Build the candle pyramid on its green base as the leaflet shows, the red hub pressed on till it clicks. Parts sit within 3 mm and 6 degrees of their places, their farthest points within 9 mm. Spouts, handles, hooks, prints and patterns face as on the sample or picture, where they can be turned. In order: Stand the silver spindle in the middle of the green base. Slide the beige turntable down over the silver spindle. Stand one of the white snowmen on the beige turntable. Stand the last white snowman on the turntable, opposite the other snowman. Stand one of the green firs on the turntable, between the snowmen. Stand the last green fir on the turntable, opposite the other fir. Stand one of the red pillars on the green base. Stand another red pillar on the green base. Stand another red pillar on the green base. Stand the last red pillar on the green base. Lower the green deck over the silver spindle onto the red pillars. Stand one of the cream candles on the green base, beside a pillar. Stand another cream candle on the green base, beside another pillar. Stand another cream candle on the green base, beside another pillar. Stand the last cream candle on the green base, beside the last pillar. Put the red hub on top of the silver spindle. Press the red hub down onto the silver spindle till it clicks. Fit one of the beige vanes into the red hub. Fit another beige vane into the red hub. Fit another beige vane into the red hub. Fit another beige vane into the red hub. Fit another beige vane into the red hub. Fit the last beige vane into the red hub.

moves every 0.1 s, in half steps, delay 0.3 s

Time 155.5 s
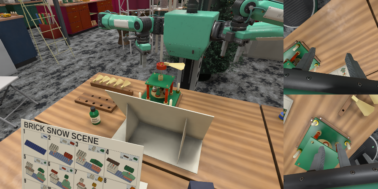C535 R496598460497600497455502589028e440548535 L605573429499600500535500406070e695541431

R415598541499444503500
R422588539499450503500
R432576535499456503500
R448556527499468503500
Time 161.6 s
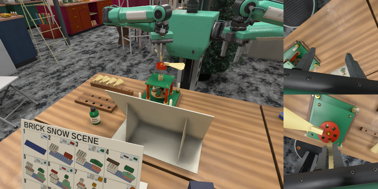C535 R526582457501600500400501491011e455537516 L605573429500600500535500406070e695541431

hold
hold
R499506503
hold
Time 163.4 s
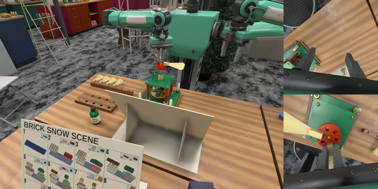C535 R526587457501600499400501491011e454540516 L605573429499600499535500406070e695541431

R499500503500500500507
R499500503
hold
hold
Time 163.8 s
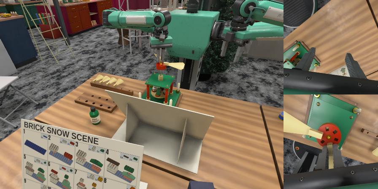C535 R526587456501600500401501489011e454540516 L605573429500600499535500406070e695541431

hold
R499496503
R499478503
R496460505
R474450512498504501500
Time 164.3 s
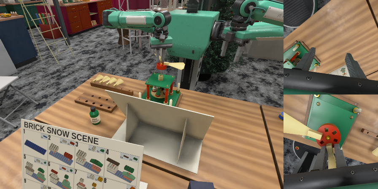C535 R526587456501600500401501489018e454540515 L605573429500600499535500406070e695541431

R447454520498510501500
R413482531497516499500
R389516539497520499510
R383550540497522499500
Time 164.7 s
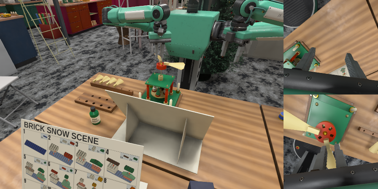C535 R522579458500600500400500491018e454537517 L605573429499600500535500406070e695541431

R388572540498522501500e447546592
R394586535498522501500e455548589
R400590534497522502500
R403594534497520502500
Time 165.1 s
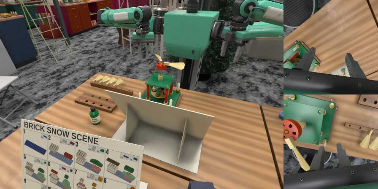C535 R497587466500600498400501508028e439544540 L604573429500600499535500406070e695541431

R403596534497520499500
R405598533497520499500
R406598532498522501500
R414592530498520501500
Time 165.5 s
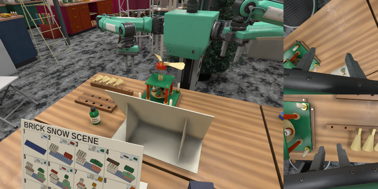C535 R476607473500600496403501523028e433555558 L605573429499600500535500406070e695541431

R424582526497518502500e496528545
R444564520497512502500e499520532
R464542514498508501500e499510517
R484520508e501506504
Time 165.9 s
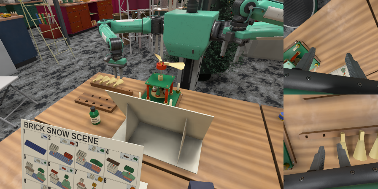C535 R457627479499600494407501537028e431564571 L604573429500600499535500406070e695541431

R495504503
hold
hold
hold
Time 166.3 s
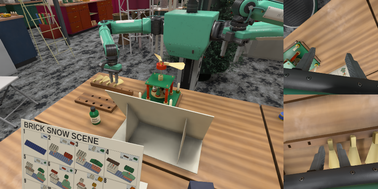C535 R452633480498600494409501541028e431565573 L604573429500600499535500406070e695541431

hold
R502498499500502500500
R503498498
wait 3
R501512504501500502500
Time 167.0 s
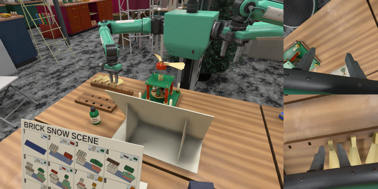C535 R452633480498600494409501541028e431565573 L604573429500600499535500406070e695541431

R502524506
R502528503501500502500
R501524502
R501516502
R501508502
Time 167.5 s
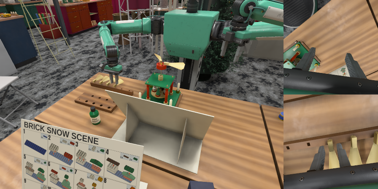C535 R452635480497600494409500541028e431566573 L605573429500600499535500406070e695541431

R501502502
R501500502500500500472
hold
hold
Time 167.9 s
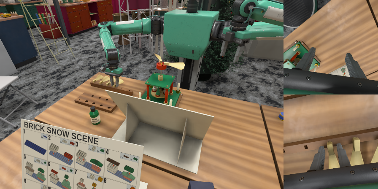C535 R452639481497600495409499541028e431568572 L604573429500600499535500406070e695541431

hold
R500494500
R501474502
R502446503498496501500
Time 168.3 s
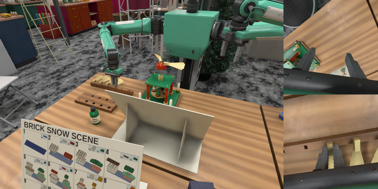C535 R452639481497600495409499541011e431568572 L605573429500600499535500406070e695541431

R511420495498478501500
R523406485500456500500
R536406472503426501500e502464463
R545414463503404501500e506464446
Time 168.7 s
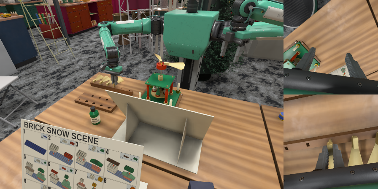C535 R453632481497600494408499539011e431565573 L604573429500600499535500406070e695541431

R554424458503396501500e507468438
R557432456502394499500
R563438454502392499500
R569444455501392502500
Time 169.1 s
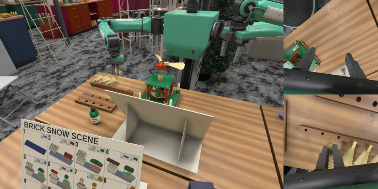C535 R461614474500600494402499482011e432558564 L605573429500600499535500406070e695541431

R574444452501394502500
R577446453501394502500e528476415
R577446453501394502500e532474417
R579446453498394501500e538474416
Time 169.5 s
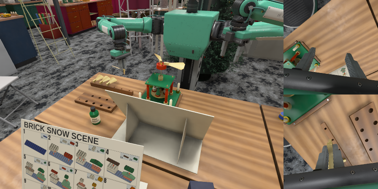C535 R472602465503600497436499424011e434554552 L604573429500600499535500406070e695541431

R580450455498394501500
R582452454499394503500
R581454457499394503500
R584456460498394501500
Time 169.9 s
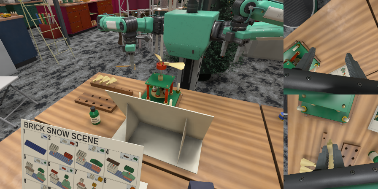C535 R491589453503600500518499402011e443548530 L605573429500600499535500406070e695541431

R585460466498394501500e555484431
R585468473498396501500e555462445
R579482486498408501500e548464457
R569492500497424499500e534486468
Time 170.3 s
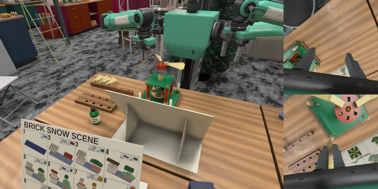C535 R507581445502600501576499435011e451545518 L605573429500600499535500406070e695541431

R548504512499448498500
R528508513500472500500
R512506511500488500500
hold
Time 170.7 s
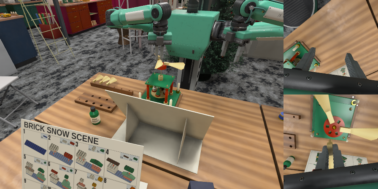C535 R525577441500600500600500502011e462539507 L605573429499600499535500406070e695541431

hold
hold
hold
hold
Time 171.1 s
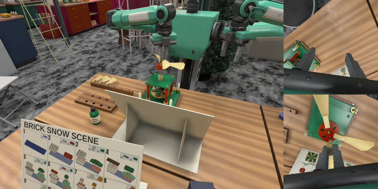C535 R528578443500600500599500510011e462540507 L605573429500600499535500406070e695541431

R498498504
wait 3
R499510503498500504500
R499520503497500507500
R499520503
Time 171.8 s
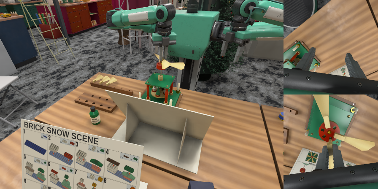C535 R527578443500600500599500510011e462540507 L605573429500600499535500406070e695541431

R499516503
R499514503
R499512503
R499510503
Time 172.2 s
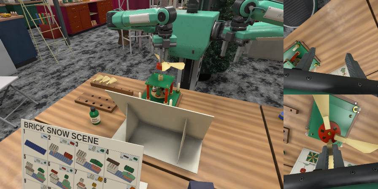C535 R527582443497600499599503510011e462541506 L605573429500600500535500406070e695541431

hold
hold
R498516504
R498526504
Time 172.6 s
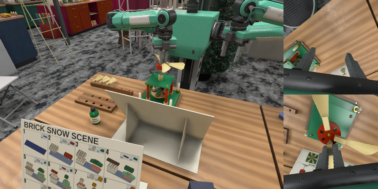C535 R527583443497600499599503510011e462542506 L605573429499600499535500406070e695541431

R495532503
R497532502
R498524504
hold
R498522504500500500500
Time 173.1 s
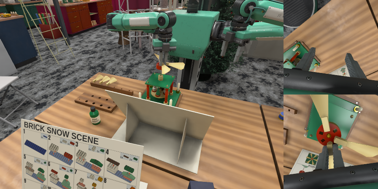C535 R527586443497600499599503510011e461544506 L605573429499600499535500406070e695541431

hold
hold
R499512503
R499504503
R499502503
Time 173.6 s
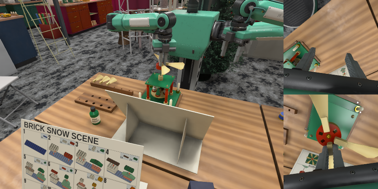C535 R527586443497600499599503510011e461544506 L605573429499600499535500406070e695541431

R499502503500500500510
R501502504500500500506
hold
R499498503
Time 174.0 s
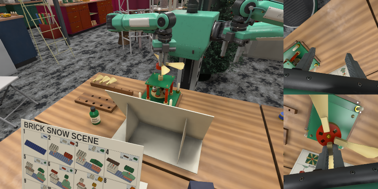C535 R527586443497600499599503510011e461544506 L605573429500600500535500406070e695541431

R499494503
R499478503
R496462505500502500500
R483456514500518500500
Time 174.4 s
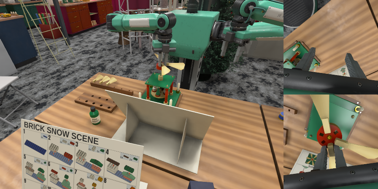C535 R527586443497600499599503510017e461544506 L605573429500600499535500406070e695541431

R462462522500540500500
R436484534501568497500e459486551
R417506545501592497500
R408528550502602499500
